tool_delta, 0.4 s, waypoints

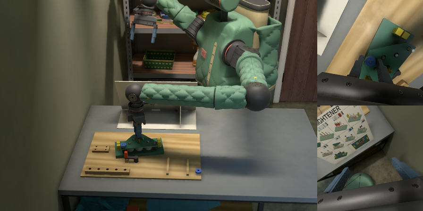R -102 811 1958, -18 90 -39, -91 0 41, 110. L -117 1064 1479, 0 100 0, 35 0 -94, 35. Base. Camera 1140, -1 53 85, 100 2 0

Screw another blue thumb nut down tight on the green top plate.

R500500500 L500500501500500473505 B500500500
